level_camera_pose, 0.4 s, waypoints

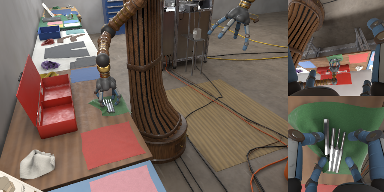R -253 723 1171, 0 100 0, 93 0 -37, 88, tips 0 -54 179, 54 0 179, 0 53 179, -54 0 179. L 462 358 1216, -34 94 -3, 73 25 -64, 195, tips 0 110 179, 146 0 157, 0 -110 179, -146 0 157. Base. Camera 1599, -2 51 86, 100 3 0
R437681543500600500593500463088t500500500i500500500m500500500r500500500 L616589554466594497573525436195t500500500i500500500m500500500r500500500 B500500500

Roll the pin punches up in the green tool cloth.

R437681543498600499595501468089r500502500 Li500500501r500500501
